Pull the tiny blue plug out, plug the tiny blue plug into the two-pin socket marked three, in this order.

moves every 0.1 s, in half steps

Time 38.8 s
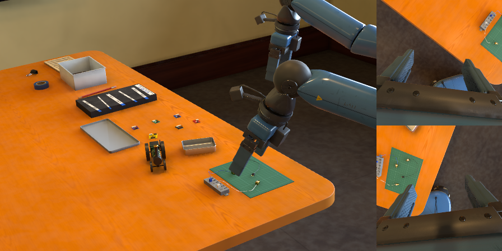C524 R551655686481598511549499587094e622624634 L516658558460588526555501584094e614625521

hold
R500504500 L500504500
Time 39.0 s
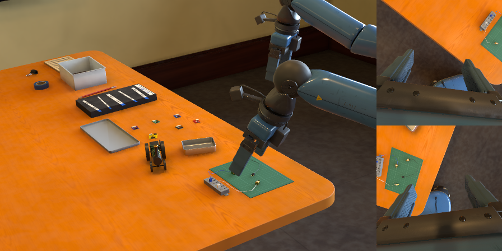C524 R551655686481597511549499587094e622624634 L516658558460588526555501584094e614625521

R500516500e500516500 L500516500e500516500
R500532500e500534500 L500532500e500534500
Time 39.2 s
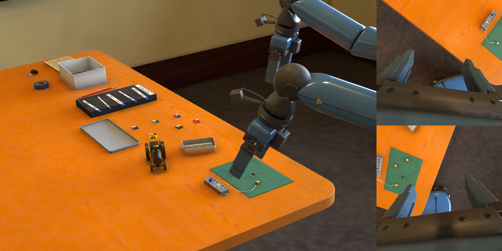C524 R551657686481598511549499587094e622625634 L516661558460588526555501584094e615626521

R500544500e502542500 L500544500e502542500
R500548500e502540498 L500548500e502540500
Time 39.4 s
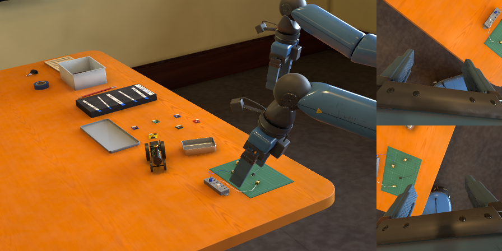C524 R551663686481598511549499587094e622630634 L516667558460588526555501584094e615631521

R500544500e502540498 L500544500e502540500
R500540500e500540500 L500540500e500540500
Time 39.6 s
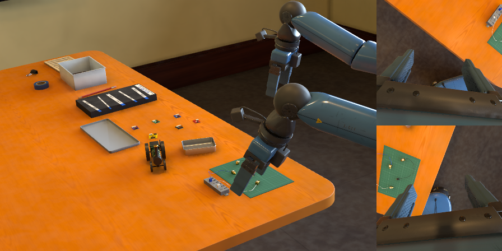C524 R551667686481598511549499587094e622635634 L516671558460588526555501584094e615635521

R500538500e500540500 L500540500e500540500
R500538500e500540500 L502538500e500540500
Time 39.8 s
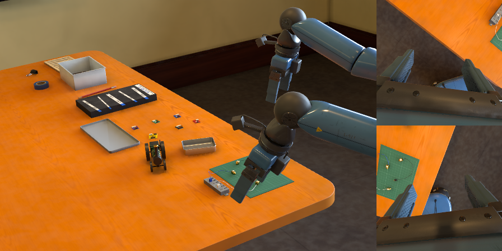C524 R551672686481598511549499587094e622639634 L516676558460588526555501584094e615640521

R500538500e500540500 L502536500e500540500
R500536500e500540500 L500536500e500540500
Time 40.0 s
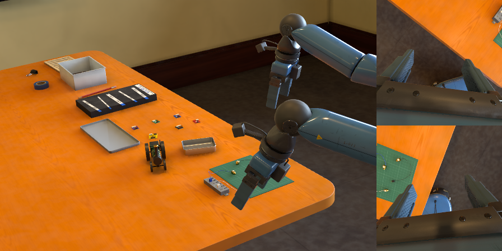C524 R551676686481598511549499587094e622644634 L516679558460588526555501584094e615644521

R500528500e498540502 L500530500e498540500
R500514500e496528503 L500516500e496528501
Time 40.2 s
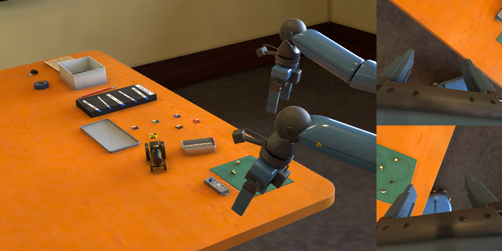C524 R551679686481598511549499587094e622648634 L516683558460588526555501584094e615649521

hold
hold
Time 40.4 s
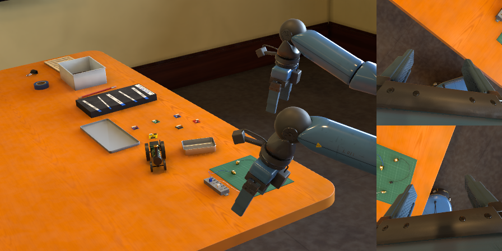C524 R550679686481597511549499587094e622649634 L516683558460588526555501584094e614650521

hold
hold
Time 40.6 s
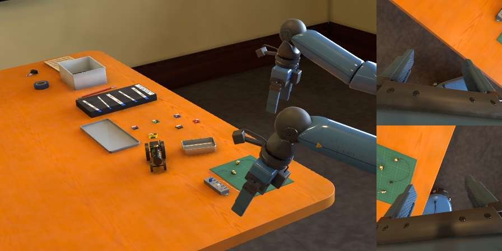C524 R551679686481597511549499587094e622649634 L516683558460588526555501584094e614650521

R490504488502484498496 L500500500
R475504474504468497487
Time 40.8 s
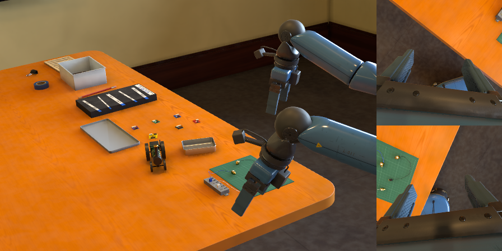C524 R549680684481598511541498591094e621649634 L516683558460588526555501584094e614650521

R460506463503450495500
R450508452505436495481
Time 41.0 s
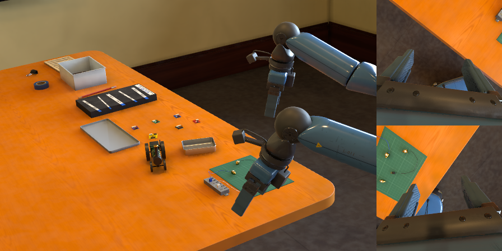C524 R545680681481598509527497596081e620649635 L516683558460588525555501584094e614650521

R447508447505432495500
R447508447505430495492
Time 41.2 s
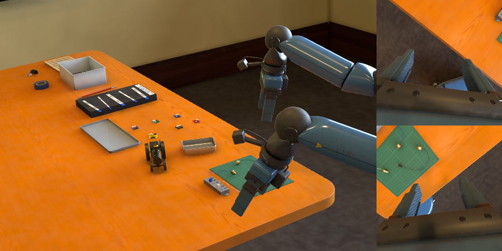C524 R538682674481598505494494600067e617649635 L516683558460588525555501584094e614650521

R447510447505430495500
R447512447505430495491
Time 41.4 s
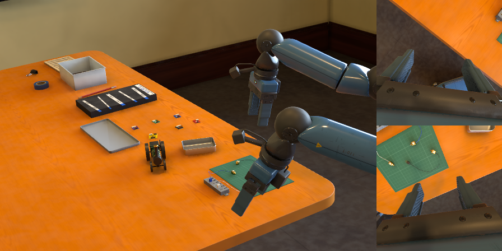C524 R534683669482598503473492596065e614648635 L516683558460588525555501584094e614650521

R448512449505430493500
R448514449505430493492
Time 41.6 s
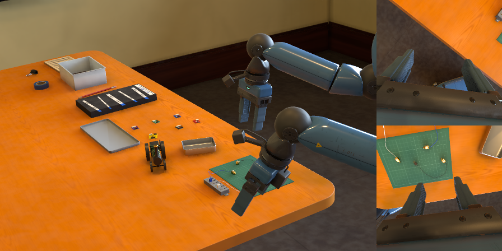C524 R526684662485599500443491581050e609647636 L516683558460588525555501584094e614650521

R448514449505430495500
R450516451505432495491
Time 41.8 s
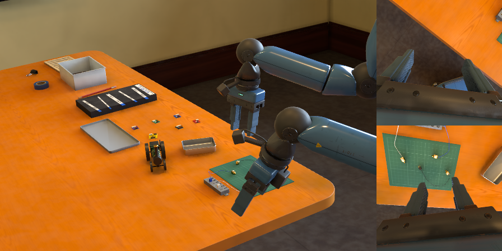C524 R520686656488599499423491563041e604646636 L516683558460588525555501584094e614650521

R450518451505432495500
R450520451503430495492
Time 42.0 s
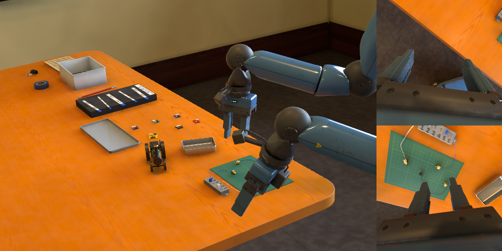C524 R515689651491600498409492540032e599644635 L516683558460588525555501584094e614650521

R450524452503430495500
R453526454505430495500
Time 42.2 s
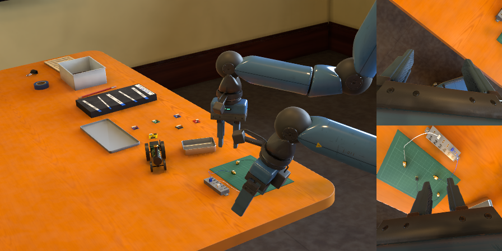C524 R509692645494600497401494514031e593641634 L516683558460588525555501584094e614650521

R455530456505430495500
R456534460505432495500
